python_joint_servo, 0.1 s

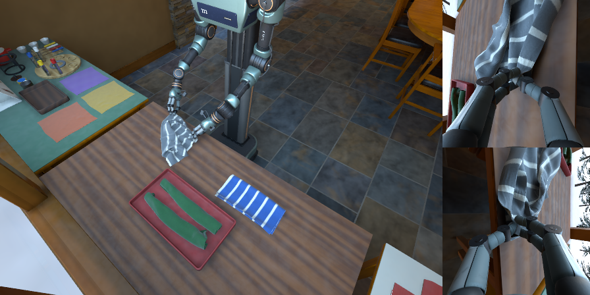R joints -28 -1 91 52 -26 -50, 379 -147 808, 69 36 -63, 68 0 73, 0, tips 0 -5 142, 12 5 144, -12 7 144. L joints -14 -6 85 40 -41 -38, 440 85 817, 56 -48 -68, -77 0 -64, 0, tips 0 4 145, 12 -1 146, -12 -1 146. Torso joints 873. Base. Camera 983 690 1724, -49 -38 -78, -61 79 0
right.servo_j([-0.481, -0.020, 1.592, 0.915, -0.460, -0.878])
right.gripper.move(0.000)
right.move_thumb(0.000, -0.005, 0.142)
right.move_index(0.012, 0.005, 0.144)
right.move_middle(-0.012, 0.007, 0.144)
left.servo_j([-0.252, -0.110, 1.491, 0.692, -0.713, -0.660])
left.gripper.move(0.000)
left.move_thumb(0.000, 0.004, 0.145)
left.move_index(0.012, -0.001, 0.146)
left.move_middle(-0.012, -0.001, 0.146)
torso.move(0.873)
base.move(0.000, 0.000, 0.000)

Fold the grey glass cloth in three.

right.servo_j([-0.477, -0.018, 1.629, 0.824, -0.501, -0.773])
right.move_thumb(0.000, 0.008, 0.135)
right.move_index(0.012, -0.005, 0.139)
right.move_middle(-0.012, -0.005, 0.139)
left.servo_j([-0.257, -0.113, 1.513, 0.677, -0.726, -0.645])
left.move_thumb(0.000, -0.017, 0.133)
left.move_index(0.012, 0.015, 0.138)
left.move_middle(-0.012, 0.014, 0.138)
